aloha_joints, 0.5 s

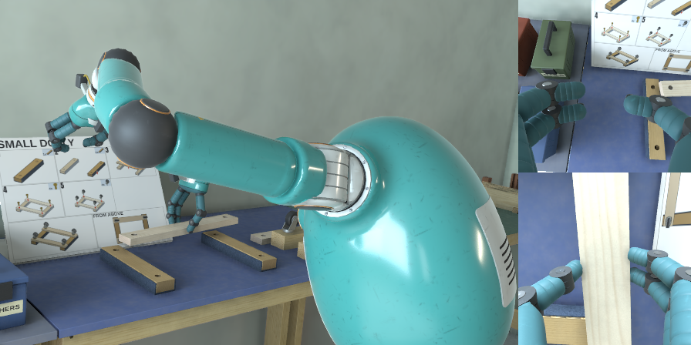R joints 75 46 -33 93 -109 98 -111, 561 -136 71, 7 24 -97, 95 -31 -1, 42, tips 0 -29 145, 12 30 146, -12 30 146. L joints 103 90 -56 113 -94 63 -58, 593 245 310, 65 -26 -71, -37 -93 0, 34, tips 0 26 130, 12 -25 131, -12 -24 130. Torso joints 403. Base. Camera -272 1210 535, 42 -89 -19, -89 -44 9
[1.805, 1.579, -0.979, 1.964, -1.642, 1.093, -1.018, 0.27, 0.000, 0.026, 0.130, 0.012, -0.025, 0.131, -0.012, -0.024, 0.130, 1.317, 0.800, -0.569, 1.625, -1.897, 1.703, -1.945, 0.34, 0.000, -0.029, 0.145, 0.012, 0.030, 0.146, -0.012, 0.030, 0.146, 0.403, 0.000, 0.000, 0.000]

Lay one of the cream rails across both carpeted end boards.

[1.805, 1.580, -0.979, 1.965, -1.641, 1.091, -1.018, 0.27, 0.000, 0.025, 0.130, 0.012, -0.025, 0.131, -0.012, -0.025, 0.130, 1.355, 0.696, -0.603, 1.548, -1.988, 1.681, -1.853, 0.22, 0.000, 0.004, 0.131, 0.012, 0.002, 0.138, -0.012, 0.004, 0.138, 0.403, 0.000, 0.000, 0.000]
